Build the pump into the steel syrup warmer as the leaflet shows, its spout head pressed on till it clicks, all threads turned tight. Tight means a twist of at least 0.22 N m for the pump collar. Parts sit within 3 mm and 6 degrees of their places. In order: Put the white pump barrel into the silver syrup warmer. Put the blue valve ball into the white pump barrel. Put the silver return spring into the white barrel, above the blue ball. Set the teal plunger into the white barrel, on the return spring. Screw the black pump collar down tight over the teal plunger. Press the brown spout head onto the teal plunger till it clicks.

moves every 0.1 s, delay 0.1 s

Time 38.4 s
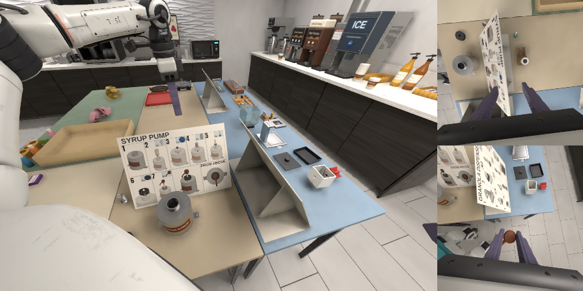C540 R585559272500595530600500501032e624515190 L457563380503600506457495590067e410507317 E530540

L482532521502466497500e491521504
L483538520503465497500
L484544519503465497500
L485549518503466497500e493523503
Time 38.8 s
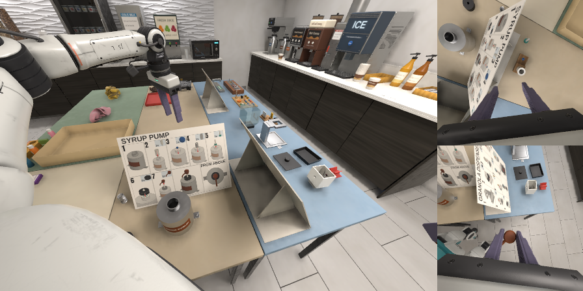C540 R585559272500595530600500501032e624515190 L450579388503599511417496556067e407515318 E530540

L485552518503466497500
L485551518504467496500
L487548515504472497500
L490543512503478498500
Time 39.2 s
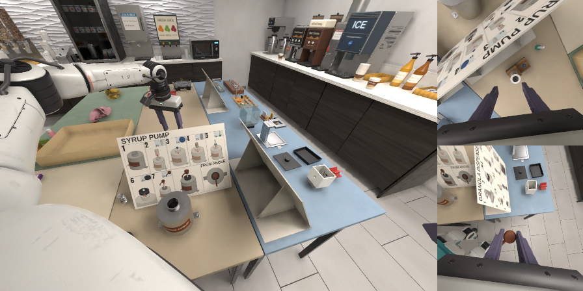C540 R585559272500595530600500501032e624515190 L443602396501599516401499511067e406524320 E530540

L495532509502487499500e504516505
L498521505501495499500e502512503
L499510502
hold
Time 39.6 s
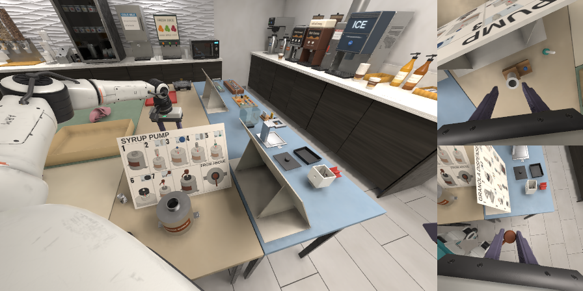C540 R585559272500596530600500501032e624514190 L441612398500599517400500498067e407529322 E530540

hold
hold
L497506502
L494512504
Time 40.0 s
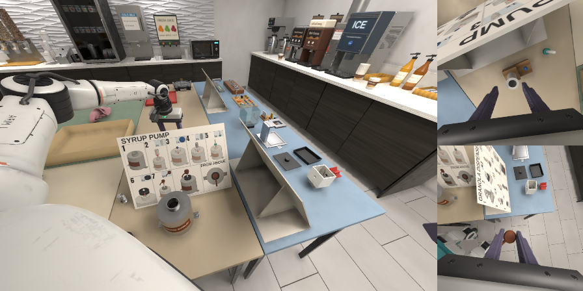C540 R585559272500595530600500501032e624514190 L441613398500598517400500499067e407529322 E530540

L495516505
L497517504
L499516503
L500513502
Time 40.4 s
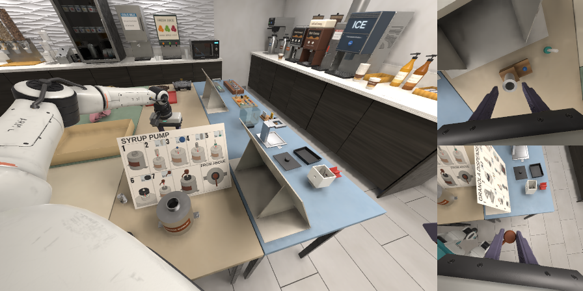C540 R585559272500595530600500501032e624514190 L439620400500599517400500499067e409532323 E530540

L500507501
hold
hold
L500500500500500500460
L500500500500500500460
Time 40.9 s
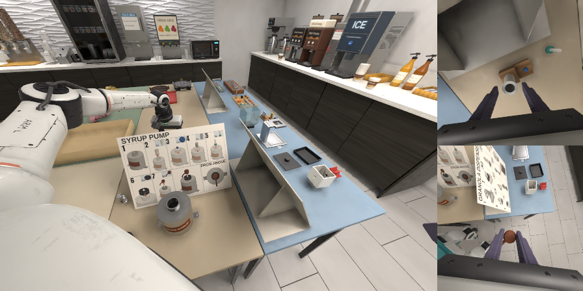C540 R585559272500595530600500501032e624514190 L439622400500598517400500499067e410533323 E530540

L500500500500500500460
L500500500500500500460
L500500500500500500460
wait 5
L500489500
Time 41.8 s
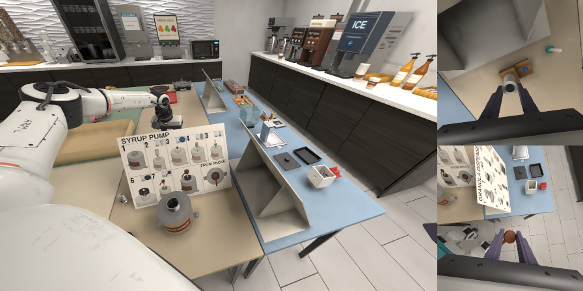C540 R585559272500596530600500501032e624514190 L439622400500598517400500499041e410533323 E530540

L500478500
L500466500500501500500
L501458499500504501500
L503450495500512503500
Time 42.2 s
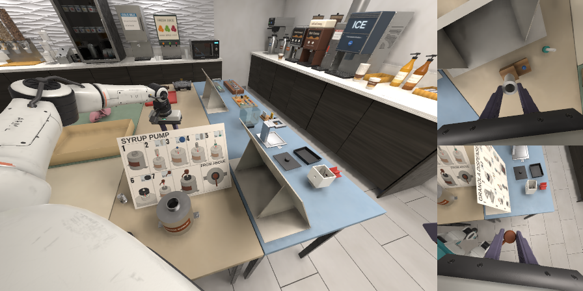C540 R585559272500596530600500501032e624514190 L439611400500598518400500500041e407528322 E530540

L503445491500521505500
L505441488500526505500e493479492
L505440487500528506500e495479492
L505440486500530506500e497481493
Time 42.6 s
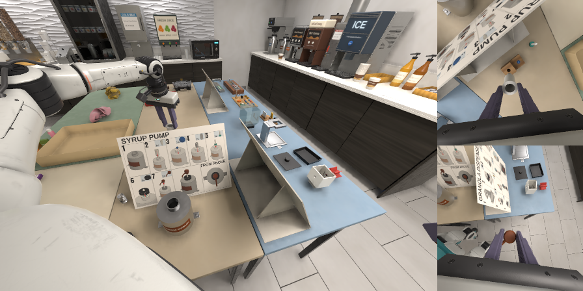C540 R585559272500596530600500501032e624515190 L441586396499598519405493532041e404520318 E530540

L506441484500531506500e498482493
L506446476498533505500e497484493
L507454467496534505500e495487492
L506466457494535505500e492492491
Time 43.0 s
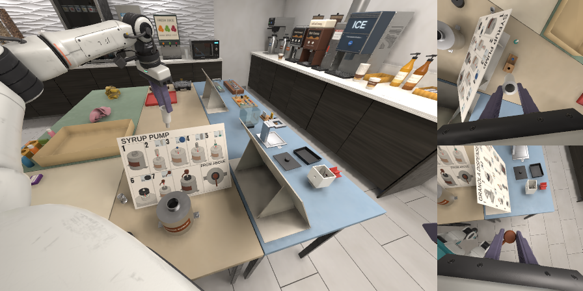C540 R585560272500596530600500501032e624515190 L444562387500598518432487572041e402513315 E530540

L507477450492535504500e489497490
L506488443490535503500e487502491
L506497438488535503500e487505492
L507505438488534503500e488508493
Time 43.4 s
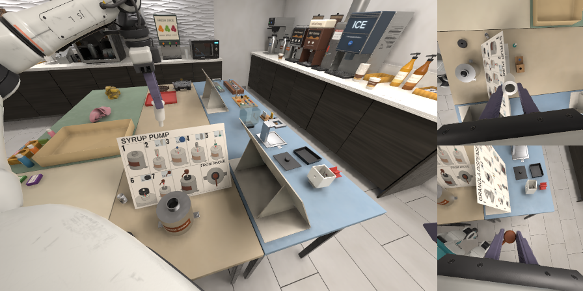C540 R585559272500596530600500501032e624514190 L446553365501600507479493598041e396514310 E530540

L509510440488534502500e491508495
L511517443488535501500e493509497
L513522448489535500500e495507498
L516529453490535499500
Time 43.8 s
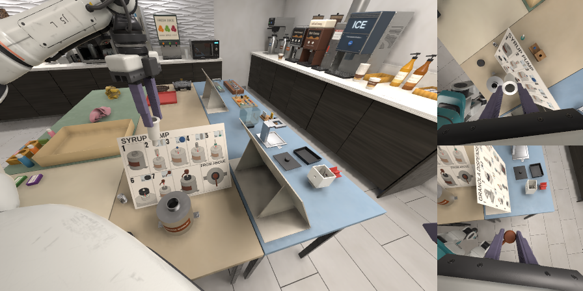C540 R585559272500596530600500501032e624514190 L451558340498600492531509595041e392517308 E530540

L519534457491535498500
L520538461491535497500
L521540465491534497500
L520540468492531496500
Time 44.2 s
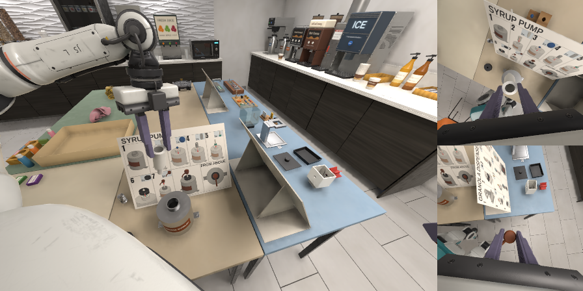C540 R585559272500596530600500501032e624514190 L459573322493598482575517564041e394520311 E530540

L516537473494526496500
L508530483496517497500
L502522492498507499500e502503502
L500512497
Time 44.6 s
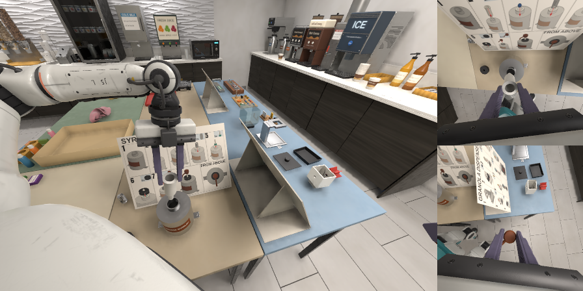C540 R585559272500596530600500501032e624515190 L464587313490597478592518535041e397522314 E530540

hold
hold
hold
L499508500
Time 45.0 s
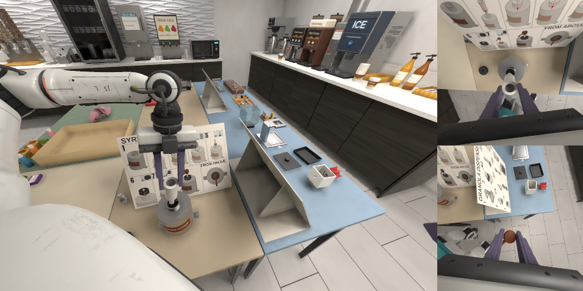C540 R585559272500595530600500501032e624514190 L464589312490597478592518535041e397522314 E530540

L498516500
L496521500500501500500
L496522500
L497518500501500500500
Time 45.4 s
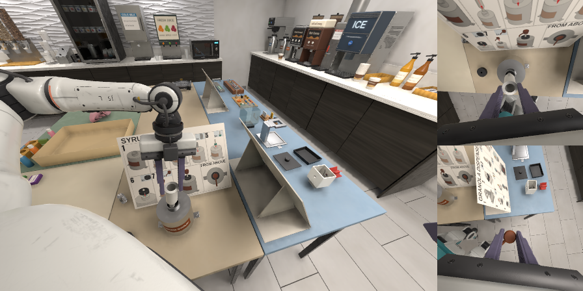C540 R585559272500595530600500501032e624514190 L463597312490597477592518534041e396525314 E530540

L499513500
L501507501
L503502502
L503502501
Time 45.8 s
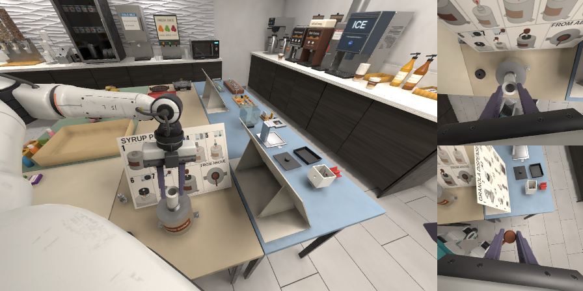C540 R585559272500596530600500501032e624514190 L463601313489597478592518535041e397526314 E530540

L501503500
L500503500501500497500
L499503500502500496500
hold
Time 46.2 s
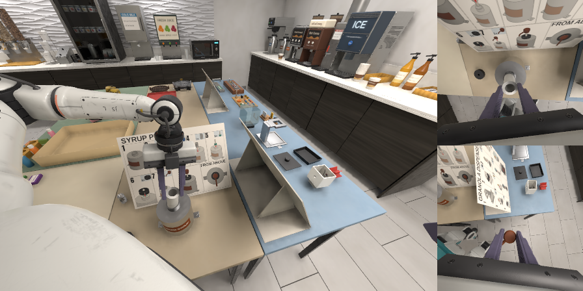C540 R585559272500595530600500501032e624514190 L463602312491597479593516535040e395527313 E530540

hold
L501500501500500499500
hold
hold
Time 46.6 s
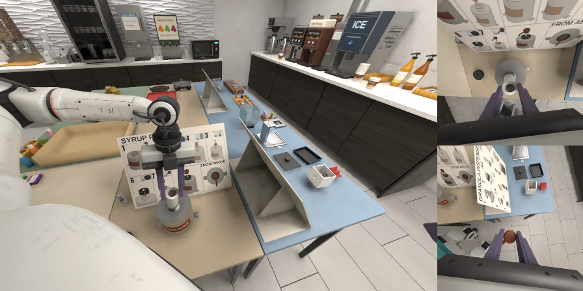C540 R585559272500595530600500501032e624514190 L462602312492597479593515535040e394528313 E530540

L499501500502500495500
L497502499503500492500
L496503499504500491500
L496504499503500492500
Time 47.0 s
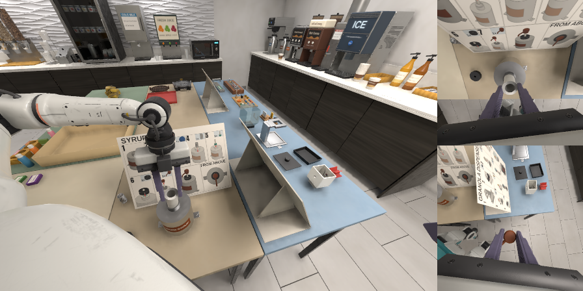C540 R585559272500595530600500501032e624514190 L461603312501599483594505535040e387531306 E530540

L498508500
L499513500500500499500
L500518500
L500520500
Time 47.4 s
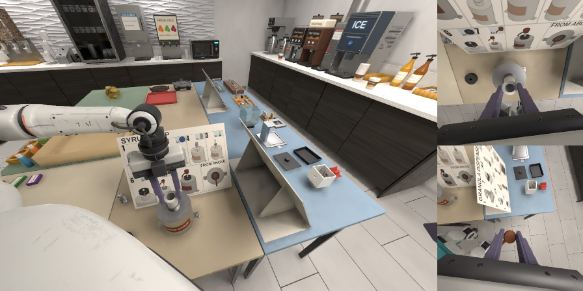C540 R585559272500596530600500501032e624514190 L460609312505599484594501535040e385534304 E530540

L500516500
L500510500
L500504500
hold
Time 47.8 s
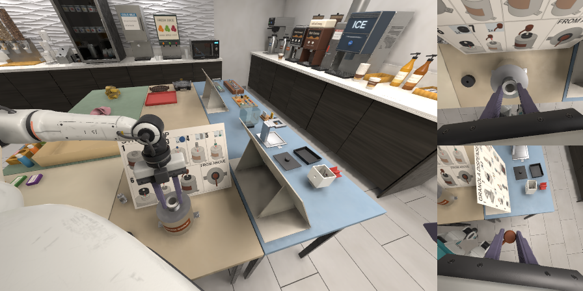C540 R585559272500596530600500501032e624514190 L461613312505599484594501535039e385534304 E530540

hold
L500500500500500500521
hold
hold
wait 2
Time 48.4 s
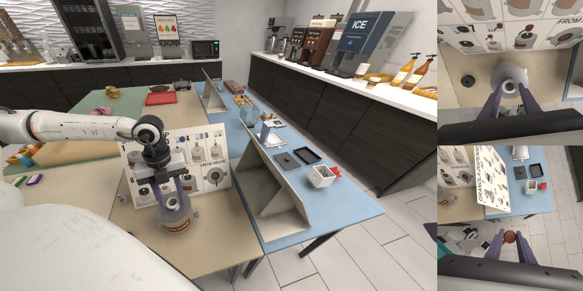C540 R585559272500596530600500501032e624514190 L461614312505599484594501535060e385534304 E530540

hold
L500494500
L499485501
L497474508501495500476
